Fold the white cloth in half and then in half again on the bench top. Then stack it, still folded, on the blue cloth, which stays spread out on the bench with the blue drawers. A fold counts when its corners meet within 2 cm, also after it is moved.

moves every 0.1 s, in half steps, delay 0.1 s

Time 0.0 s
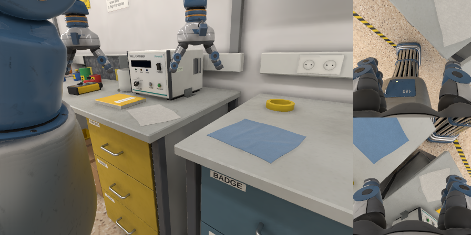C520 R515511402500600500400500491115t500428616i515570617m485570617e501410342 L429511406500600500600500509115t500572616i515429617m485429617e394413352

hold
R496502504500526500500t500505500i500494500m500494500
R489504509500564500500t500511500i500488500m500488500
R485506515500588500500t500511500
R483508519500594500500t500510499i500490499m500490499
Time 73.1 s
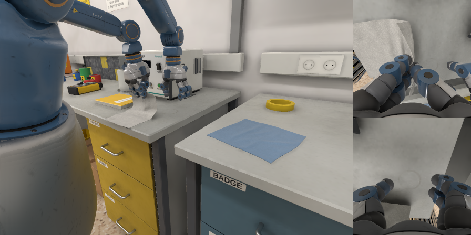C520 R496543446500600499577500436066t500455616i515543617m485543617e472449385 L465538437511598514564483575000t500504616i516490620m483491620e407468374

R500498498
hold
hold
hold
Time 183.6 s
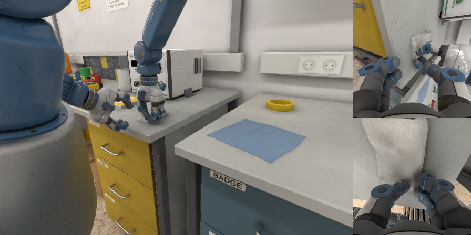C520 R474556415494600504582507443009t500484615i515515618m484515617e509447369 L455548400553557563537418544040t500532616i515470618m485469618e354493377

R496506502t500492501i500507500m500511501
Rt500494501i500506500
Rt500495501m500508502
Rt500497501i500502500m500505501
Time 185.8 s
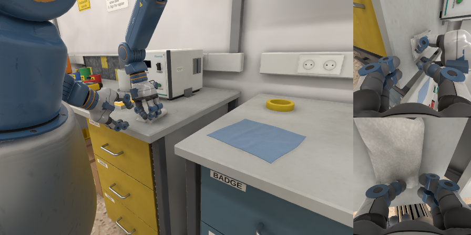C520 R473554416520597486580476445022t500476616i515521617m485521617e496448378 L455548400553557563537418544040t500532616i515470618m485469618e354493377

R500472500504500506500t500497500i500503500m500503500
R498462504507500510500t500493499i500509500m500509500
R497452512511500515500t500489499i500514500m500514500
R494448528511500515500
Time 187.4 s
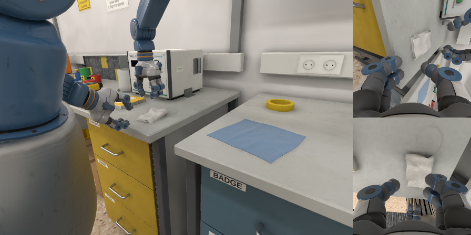C520 R472539436500600500583500444036t500470616i515529618m485529617e500448375 L455548400552557563537418544024t500524617i515477618m485477618e354493377

R515522559502498500500t500503500i500499500m500499500 L501496524487500511500t500496499i500505499m500505499
R515530557t500504499i500496499m500497499 L500496534485500513500t500497499i500503499m500504499
R513538553500498500500t500504500i500496500m500496500 L500496540483500513500t500496499i500504499m500504499
R510544539500498500500t500502499i500497499m500497499 L501492546483500513500t500498500i500503500m500502500
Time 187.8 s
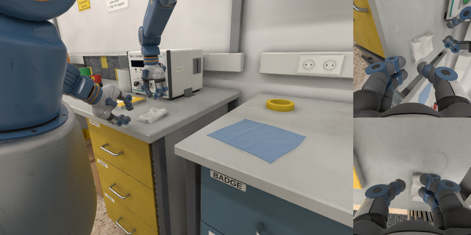C520 R476545449500600500583500444023t500477616i515522617m485523617e495461382 L455548406548567557543426551017t500520615i515481617m485481617e357484380

R505544524t500504498i500496498m500496498 L501492550485500513500t500499500i500501500m500501500
R501538512t500502500i500497500m500496500 L503496554485500515500t500500501i500500501
R500530502t500501500i500499500m500499500 L505498554483500515500
R496518494t500503499i500497499m500498499 L507500552483500513500t500498499i500502499m500502499
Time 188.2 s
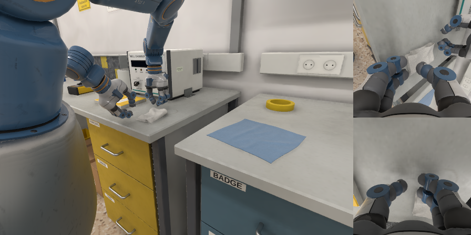C520 R476554454499600500584500445016t500481615i515519617m485519617e491469384 L455547418540578549550437559014t500519615i515482617m485482617e365473381

R493508486t500501501i500499501m500498501 L507504546485500513500t500501500i500501500m499500500
R491502485t500501500i500499500m500499500 L510508539485500513500t500498499i500502499m500502499
R493502488t500499501i500500501m500500501 L512512531485500511500t500496499i500503499m500503499
R494502494t500501500i500499500m500499500 L511514523487500509500t500495498i500504498m500504498
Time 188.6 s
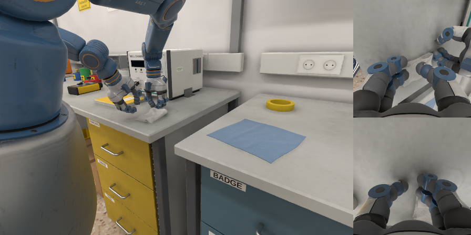C520 R475556451500600500584500445013t500482615i515518617m485518617e493468383 L457548428532586539556450566012t500518615i515483617m485483617e375471382

R496504496500498500500t500504499i500497499m500497499 L509512515
Rt500501500i500499500m500499500 L506506506498500502500t500503501i500498501m500498501
R500500496500500500500t500499501 L502502500t500504502m500497502
R500500498m500501501 Li500497502
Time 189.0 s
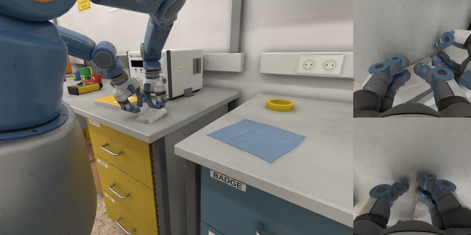C520 R474556451500600500584500446010t500484615i515516617m485516617e493468383 L459550431529589535557455568008t500515614i515485616m485486616e378473382

Rt500497502
Rt500497501
hold
R500502500t500497501
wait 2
L500508498
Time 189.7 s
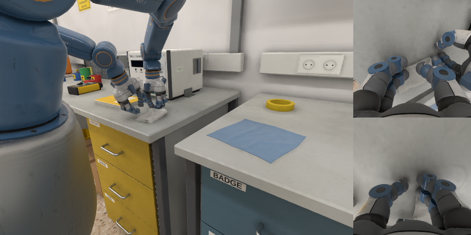C520 R474556450500600500584500445012t500482616i515517617m485517617e493468383 L459550431529589535557455568013t500518616i515483617m485483617e378473382

Rt500497501 L502516496
L502516498
L502512500
L498506496
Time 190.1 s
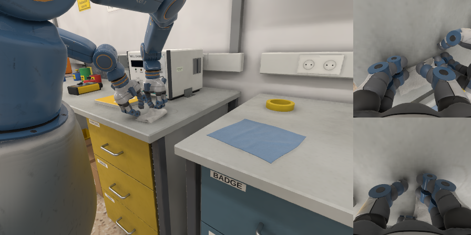C520 R474556450500600500584500445013t500481616i515517617m485517617e493468383 L459553431529589535557455568013t500518616i515483617m485483617e379475382

Rt500498502 L496502492
L496500494
L498500494
L498500492
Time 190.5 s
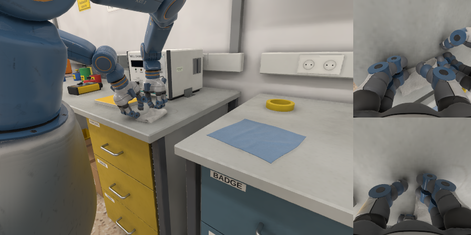C520 R474556450500600500584500445013t500481616i515517617m485517618e493468383 L459554429529589535557455568013t500518616i515483617m485483617e378475382

L498500494
L498498498
hold
hold
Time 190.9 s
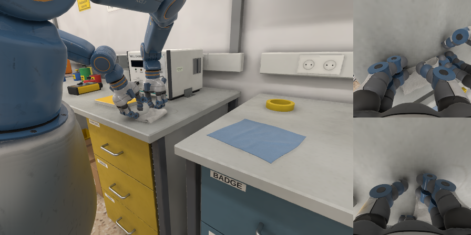C520 R474556450500600500584501445013t500482616i515517617m485517618e493468383 L458554428529589535557455568013t500518616i515483617m485483617e377474382

Rt500497501
hold
Rt500497500 L500496500
L502490498
L502482498
Rt500498501 L502476494
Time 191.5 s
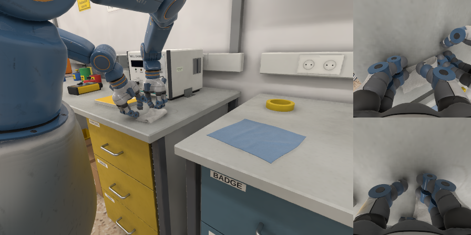C520 R474556450500600500584500445013t500481616i515517617m485517618e493468383 L459552428529589535557455568013t500518616i515483617m485483617e377473382

L507472476504500496500e484482499
L514472461508500492500e480480499
L517480451513500491500e482484499
Rt500499501 L519488449513500489500
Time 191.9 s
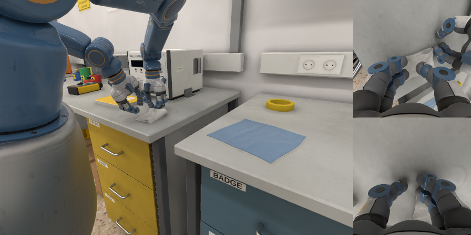C520 R474556450500600500584500445013t500481616i515517617m485517618e493468383 L461546421533585540555448565013t500518616i515483617m485483617e374469382

L512496459511500491500
L507498474508500492500
L505500488
hold
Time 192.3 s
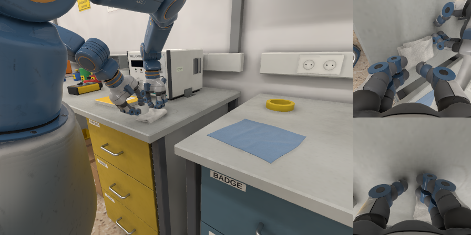C520 R474556451500600500584501445013t500481616i515517617m485517618e493468383 L463546415538581545552441562013t500518616i515483617m485483617e373470382

Rt500499501
hold
L500500504
L495502524496500504500
L489506545490500507500
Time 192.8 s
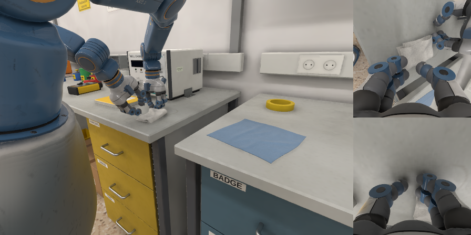C520 R474556451499600500584501445013t500481616i515517617m485517618e493468383 L463546417537582544553443563013t500518616i515483617m485483617e373469382

L486512561487500511500
Rt500499500 L488518563487500511500
L495522548489500509500
L498524530492500506500
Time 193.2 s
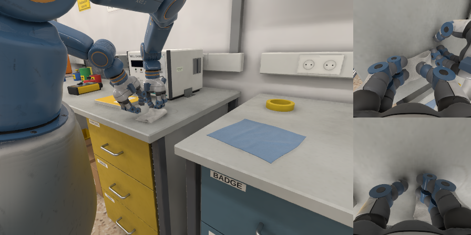C520 R474556451499600500584501445013t500481616i515517617m485517618e493468383 L461550429530588536557453568013t500518616i515483617m485483617e379471382

L501522512496500504500
L500520502
L500514500
L500508500
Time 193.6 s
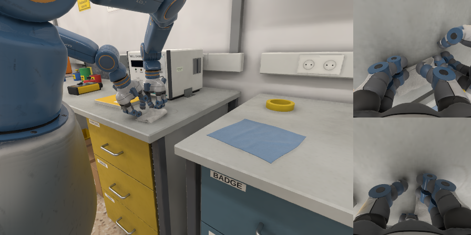C520 R474556451499600500584501445013t500481616i515517617m485517618e493468383 L461554431529589534557455568013t500518616i515483617m485483617e381474381

L498504498
L496502494
L496500494
L496500494
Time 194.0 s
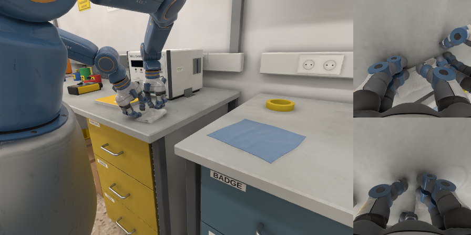C520 R474556451499600500584501445013t500481616i515517617m485517618e493468383 L460554430529589534557455568013t500518616i515483617m485484617e380474381

L496500492
Rt500500501
L498500498m500499501
L500500498
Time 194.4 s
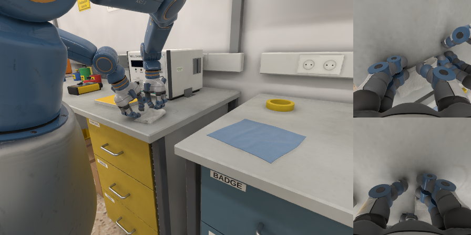C520 R474556451499600500584501445013t500482616i515517617m485517618e493468383 L460554429529589534557455568013t500518616i515483617m485484617e379474382

hold
Rt500499500 Lm500498501
hold
L500500500
R500498498
R500492498 Lm499497501
R498488496
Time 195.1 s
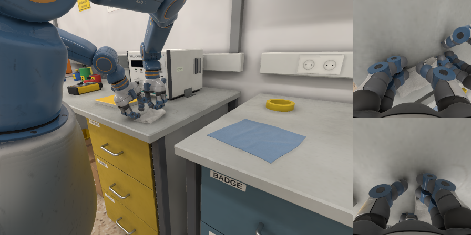C520 R474555450500600500584500445013t500481616i515517617m485517618e493467383 L460554429529589534557455568013t500518616i515483617m485484617e379474382

R494492492
R493496488
R493498488
R495502490
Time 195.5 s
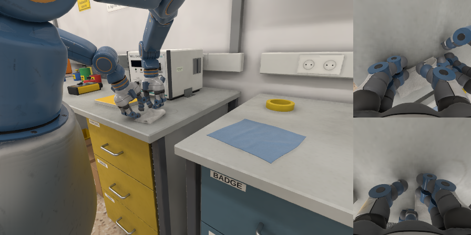C520 R473554448500600500584500445013t500481616i515517617m485517618e494465382 L460554429529589534557455568013t500518616i515483617m484483617e379474382

R496508494
R498510496
R498508498
R498506498 Lm500497501
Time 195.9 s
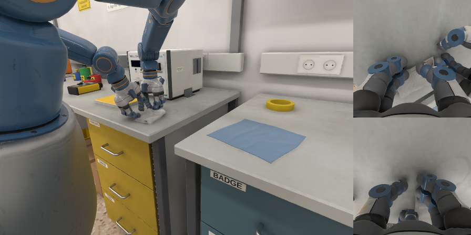C520 R472556447500600500584500445013t500481616i515517617m485516617e494465382 L460554429529589534557455568013t500518616i515483617m484483617e379474382

Rt500501500
Rm500501500
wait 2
L500500498m501498501
Rt500499500m500501501 L498498496502500500500
L496498494
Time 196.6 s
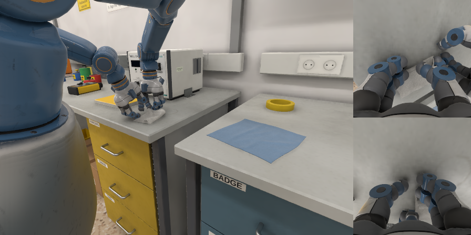C520 R472556447499600500584501445012t500482616i515517617m485517617e494465382 L459554428529589535557455568013t500518616i515483617m485483617e379473382

hold
Rm500502501 L498500496
L498500494
L498500496
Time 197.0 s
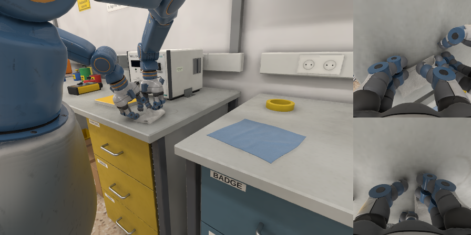C520 R472556447500600500584500445012t500482616i515517617m485516617e494465382 L459554427529589535557454568013t500518616i515483617m485482618e378473382

hold
Lm499499500
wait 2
Rm500503502 L500494498
L500486498
L500480498
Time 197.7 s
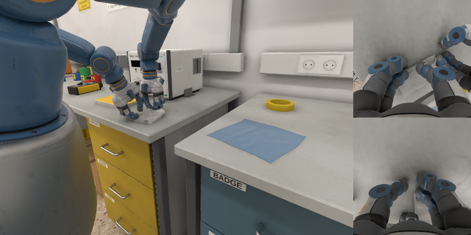C520 R472556447500600500584500445012t500482616i515517617m485516617e494466382 L459553427529589535557454568013t500518616i515483617m485482617e378472382

L500474494500500498500m500501500
Rm500504502 L505472478502500496500e482482499
Rt500499501 L510472463508500492500e480480499
L515480451513498491500e484484499
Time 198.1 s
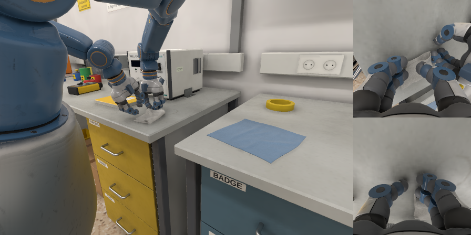C520 R472556447500600500584500445012t500482616i515517617m485516617e494466382 L459548424531588536556452567013t500518616i515483617m485482617e375468382

L517488447513500489500
Rm500504502 L515494457511500491500
L508498468506500492500
Rm500504502 L505500484504500496500
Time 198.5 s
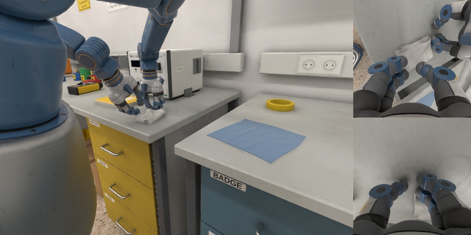C520 R472556447500600500584500445013t500482616i515517617m485517617e494465382 L462545414537582544552442563013t500518616i515483617m485483617e373468382

hold
Rm500505502
Rt500499500
R502504500t500497500i500503500m500507502 L498500496t500503500i500497500m500497500
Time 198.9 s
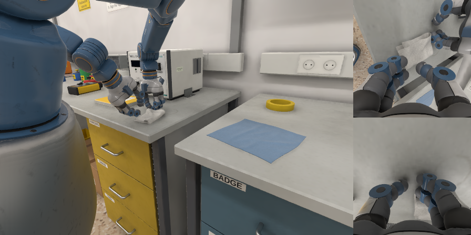C520 R472556447500600500584500445013t500482616i515517617m485517617e494465382 L463545412538581545552441562013t500518616i515483617m485483617e373468382

R502500502t500494500i500505500m500510502 L487504479508500492500t500509500i500491500m500491500
R504494502t500493500m500511501 L476508463519500485500t500513500i500487500m500487500
R508490508t500496500 L469508446521500481500
R511482511t500499500m501505500 L467508440523500481500
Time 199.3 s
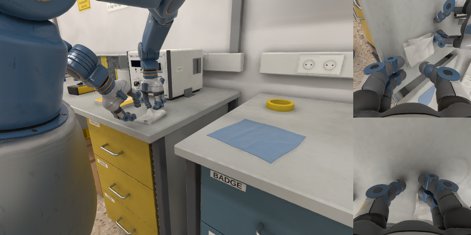C520 R473555448500600500584500445024t500476616i515520617m485525618e494465383 L458547405545572553546430555032t500528616i515474617m485474617e365474381

R506468502t500501500m500498499 L471508448523500481500t500504500
R501456488502498500500m500496499 L478504459521500481500
R496458460502498502500m500495499 L487500475513500489500
R496468434
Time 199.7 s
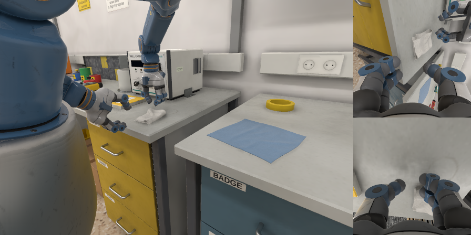C520 R473547445499600501584501446023t500477616i515521617m485524618e497458380 L453548396552558562537418545039t500532616i515470617m485470617e356485379

R499482418502500504500
R499496410
R497502408502498502500
R495508412502498504500
